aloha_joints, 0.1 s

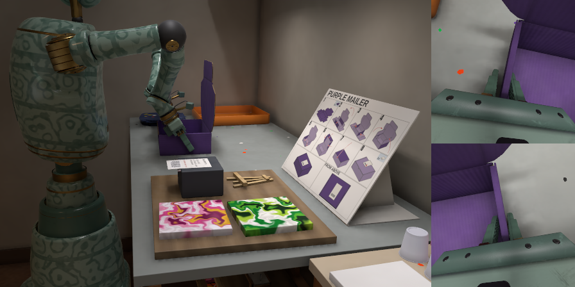R joints 112 12 -141 120 -156 72 -72, 450 -117 849, 52 -8 -85, -1 -100 8, 20. L joints 108 22 -136 123 -164 80 -83, 453 137 853, 54 7 -84, -2 -100 -10, 22. Torso joints 312. Base. Camera 265 -1494 1237, 19 95 -26, 98 -20 1
[1.876, 0.377, -2.374, 2.147, -2.864, 1.394, -1.452, 0.20, 1.963, 0.203, -2.463, 2.102, -2.716, 1.260, -1.254, 0.18, 0.312, 0.000, 0.000, 0.000]

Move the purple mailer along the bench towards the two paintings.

[1.864, 0.363, -2.393, 2.125, -2.867, 1.392, -1.445, 0.18, 1.950, 0.195, -2.477, 2.100, -2.758, 1.274, -1.234, 0.18, 0.310, 0.000, 0.000, 0.000]
